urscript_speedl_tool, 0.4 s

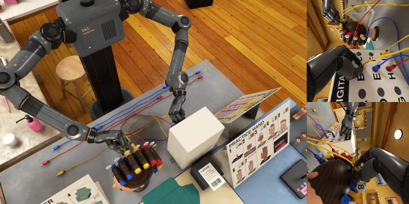R -133 905 337, 54 65 -53, 83 -34 44, 0, tips 17 34 123, 24 56 125, 6 45 63, -14 43 56. L 128 1015 520, 45 67 -59, 65 21 73, 0, tips 16 -35 123, 24 -56 124, 6 -45 64, -14 -43 56. Camera 1196, -1 84 54, 100 1 0

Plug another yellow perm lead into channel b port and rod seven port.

speedl(in_tool([0.005, -0.002, 0.012, 0.00, 0.01, 0.00]), a=5) # right
rq_move(255) # right
set_thumb([0.000, 0.000, 0.000]) # right
set_index([0.000, 0.000, 0.000]) # right
set_middle([0.000, 0.000, 0.000]) # right
set_ring([0.000, 0.000, 0.000]) # right
speedl(in_tool([0.006, -0.001, 0.011, 0.00, 0.01, 0.00]), a=5) # left
rq_move(255) # left
set_thumb([0.000, 0.000, 0.000]) # left
set_index([0.000, 0.000, 0.000]) # left
set_middle([0.000, 0.000, 0.000]) # left
set_ring([0.000, 0.000, 0.000]) # left
